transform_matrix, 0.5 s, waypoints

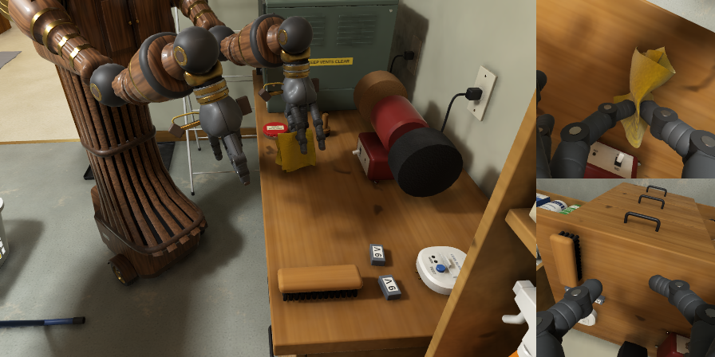R 786 -200 164, 34 4 -94, -82 50 -28, 44, tips 0 -31 145, 23 102 129, 0 30 147, -23 103 129. L 737 48 115, 14 -7 -99, -88 45 -16, 2, tips 0 21 144, 23 -78 145, 0 2 145, -23 -78 145. Camera 1242 -628 600, -54 60 -59, 75 66 -1
right matrix: -0.459 -0.819 0.344 0.786 -0.864 0.501 0.039 -0.200 -0.204 -0.279 -0.938 0.164; gripper: 0.044; thumb: 0.000 -0.031 0.145; index: 0.023 0.102 0.129; middle: 0.000 0.030 0.147; ring: -0.023 0.103 0.129
left matrix: -0.457 -0.879 0.138 0.737 -0.890 0.451 -0.072 0.048 0.001 -0.155 -0.988 0.115; gripper: 0.002; thumb: 0.000 0.021 0.144; index: 0.023 -0.078 0.145; middle: 0.000 0.002 0.145; ring: -0.023 -0.078 0.145

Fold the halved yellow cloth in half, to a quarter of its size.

right matrix: -0.459 -0.819 0.343 0.786 -0.864 0.501 0.039 -0.200 -0.204 -0.279 -0.938 0.164; thumb: 0.000 -0.032 0.145; ring: -0.023 0.102 0.129
left matrix: -0.470 -0.879 0.078 0.757 -0.882 0.468 -0.043 0.027 0.001 -0.089 -0.996 0.119; gripper: 0.000; thumb: 0.000 0.019 0.143; middle: 0.000 0.007 0.142
